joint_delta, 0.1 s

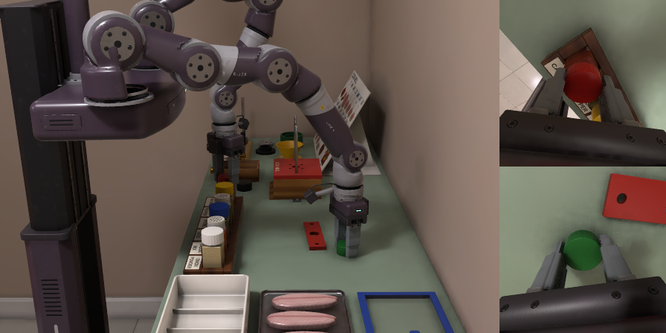R joints -21 110 -25 61 1 34 0, 518 -14 16, -1 0 -100, -35 94 1, 46. L joints 15 52 41 119 0 -31 -148, 225 235 104, -1 0 -100, 73 -68 0, 46. Torso joints 897. Base. Camera 356 -1360 649, -4 95 -31, 100 3 -3

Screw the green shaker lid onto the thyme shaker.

R499472498538499492497490 L499502500498499501496512 B500500500
